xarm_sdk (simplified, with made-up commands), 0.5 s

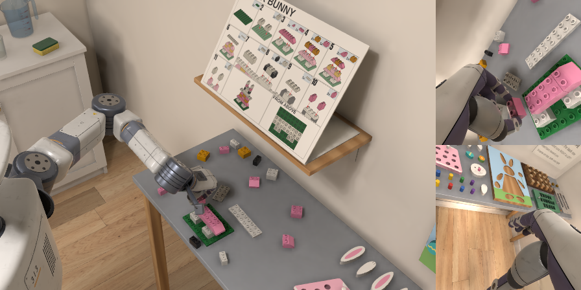R 444 -238 1027, 0 0 -100, 100 0 0, 96, tips 15 -12 123, 21 106 124, 4 106 125, -13 107 122, -28 104 102. L 454 363 875, -16 26 -95, -85 -53 0, 15, tips 15 -24 124, 15 -65 125, 7 -45 63, -10 -42 56, -22 -42 51. Base. Camera 449 -612 1944, 4 75 -66, 100 -6 0
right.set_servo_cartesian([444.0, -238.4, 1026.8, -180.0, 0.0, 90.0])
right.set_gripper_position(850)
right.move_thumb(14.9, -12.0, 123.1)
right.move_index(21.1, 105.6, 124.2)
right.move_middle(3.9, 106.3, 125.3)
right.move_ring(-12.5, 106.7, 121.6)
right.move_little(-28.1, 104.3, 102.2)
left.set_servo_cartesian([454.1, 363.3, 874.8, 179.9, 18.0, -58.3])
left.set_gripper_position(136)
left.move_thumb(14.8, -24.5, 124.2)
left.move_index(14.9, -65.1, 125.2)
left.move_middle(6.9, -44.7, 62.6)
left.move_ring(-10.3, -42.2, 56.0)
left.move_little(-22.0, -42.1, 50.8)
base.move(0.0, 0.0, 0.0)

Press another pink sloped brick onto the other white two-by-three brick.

right.set_servo_cartesian([444.1, -238.3, 1026.8, -180.0, 0.0, 90.0])
left.set_servo_cartesian([454.8, 359.7, 851.1, 179.5, 17.6, -58.3])
left.set_gripper_position(5)
left.move_thumb(16.6, -45.9, 117.8)
left.move_index(18.5, -42.6, 117.3)
left.move_middle(6.9, -44.7, 62.5)
left.move_ring(-10.6, -42.4, 55.9)
left.move_little(-21.6, -42.1, 50.6)
base.move(-0.1, -0.1, 0.0)
